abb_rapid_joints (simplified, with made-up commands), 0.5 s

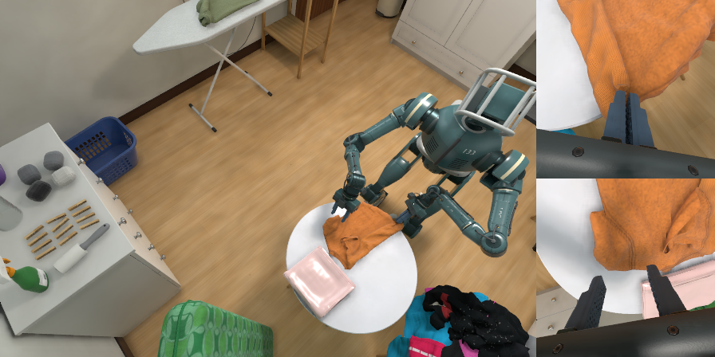R joints 52 22 -38 87 41 -92 39, 602 -150 805, 41 15 -90, 2 99 17, 49. L joints 78 28 -116 134 17 -88 -119, 373 58 738, 69 -13 -71, -64 -57 -52, 3. Torso joints 261. Base. Camera 1215 -14 2134, -34 -33 -88, -73 68 2
T_ROB_R: MoveAbsJ [52.2,22.5,-38.0,86.8,40.9,-91.5,38.8], v10, fine, tool0;
T_ROB_R: g_MoveTo 49.1;
T_ROB_L: MoveAbsJ [78.2,27.6,-116.2,134.0,16.5,-88.2,-119.0], v10, fine, tool0;
T_ROB_L: g_MoveTo 3.3;
Set_torso [261.1];
Set_base [0.0,0.0,0.0];

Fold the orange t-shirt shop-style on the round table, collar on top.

T_ROB_R: MoveAbsJ [55.7,12.1,-45.0,79.8,27.7,-95.9,53.9], v100, fine, tool0;
T_ROB_R: g_MoveTo 36.9;
T_ROB_L: g_MoveTo 5.0;
Set_base [-0.2,0.0,0.0];
